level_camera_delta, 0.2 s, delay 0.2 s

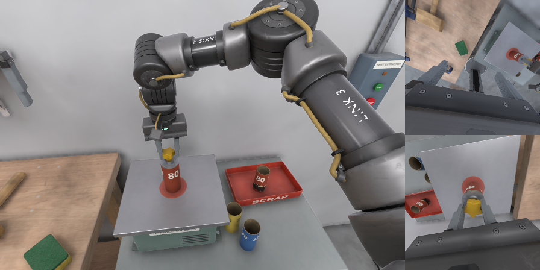R -99 400 434, 0 100 0, -98 0 -20, 35. L -389 172 315, 0 100 0, 93 0 37, 110. Base. Camera 754, 0 61 79, 100 0 0

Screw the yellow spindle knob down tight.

R500500500501605500465 L501500500 B500500500
